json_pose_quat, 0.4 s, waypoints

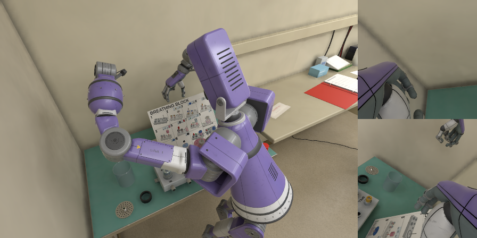R 419 -119 364, 0 0 -100, 57 82 0, 72, tips 15 3 125, 24 90 126, 6 90 125, -10 41 66. L 599 176 425, 0 0 -100, -100 0 0, 12, tips 17 -28 106, 17 -66 108, 6 -43 74, -10 -41 66. Base. Camera -140 592 910, 48 -63 -61, -82 -57 -7
{"right": {"position": [0.419, -0.119, 0.364], "rotation": [0.001, -0.298, -0.955, 0.000], "gripper": 0.072, "thumb": [0.015, 0.003, 0.125], "index": [0.024, 0.090, 0.126], "middle": [0.006, 0.090, 0.125], "ring": [-0.010, 0.041, 0.066]}, "left": {"position": [0.599, 0.176, 0.425], "rotation": [0.001, -0.705, 0.709, -0.002], "gripper": 0.012, "thumb": [0.017, -0.028, 0.106], "index": [0.017, -0.066, 0.108], "middle": [0.006, -0.043, 0.074], "ring": [-0.010, -0.041, 0.066]}, "base": [0.000, 0.000, 0.000]}

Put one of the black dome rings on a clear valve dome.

{"right": {"position": [0.459, -0.270, 0.359], "rotation": [0.001, -0.299, -0.954, 0.002], "index": [0.024, 0.089, 0.126], "middle": [0.006, 0.089, 0.125], "ring": [-0.010, 0.041, 0.065]}, "left": {"position": [0.598, 0.176, 0.425], "thumb": [0.017, -0.027, 0.106], "index": [0.018, -0.066, 0.108], "ring": [-0.010, -0.040, 0.065]}}
